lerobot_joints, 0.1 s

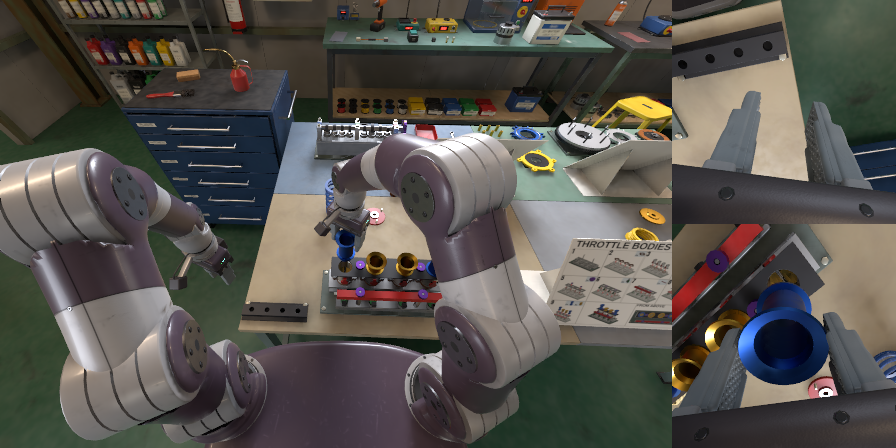R joints -24 16 20 98 0 46 56, 409 -30 1032, -1 0 -100, 53 85 -1, 61. L joints 22 1 32 116 0 30 -46, 325 296 993, 0 0 -100, 42 91 0, 38. Torso joints 736. Base. Head 0 52. Camera 16 1 1605, 61 0 -79, 0 -100 0
{"right_j1.pos": -24.4, "right_j2.pos": 16.3, "right_j3.pos": 19.8, "right_j4.pos": 98.0, "right_j5.pos": 0.3, "right_j6.pos": 46.3, "right_j7.pos": 56.3, "right_grip.pos": 65, "left_j1.pos": 22.0, "left_j2.pos": 0.8, "left_j3.pos": 32.3, "left_j4.pos": 116.3, "left_j5.pos": -0.1, "left_j6.pos": 30.5, "left_j7.pos": -46.5, "left_grip.pos": 40, "t1.pos": 736.4, "forward.pos": 0.0, "left.pos": 0.0, "turn_left.pos": 0.0, "pan.pos": -0.1, "tilt.pos": 52.0}

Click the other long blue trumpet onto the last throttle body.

{"right_j1.pos": -24.4, "right_j2.pos": 18.7, "right_j3.pos": 22.6, "right_j4.pos": 98.7, "right_j5.pos": 0.4, "right_j6.pos": 40.3, "right_j7.pos": 56.3, "right_grip.pos": 54, "left_j1.pos": 22.0, "left_j2.pos": 0.8, "left_j3.pos": 32.4, "left_j4.pos": 116.4, "left_j5.pos": -0.1, "left_j6.pos": 30.5, "left_j7.pos": -46.5, "left_grip.pos": 40, "t1.pos": 736.5, "forward.pos": -0.1, "left.pos": 0.1, "turn_left.pos": 0.0, "pan.pos": 0.1, "tilt.pos": 52.0}
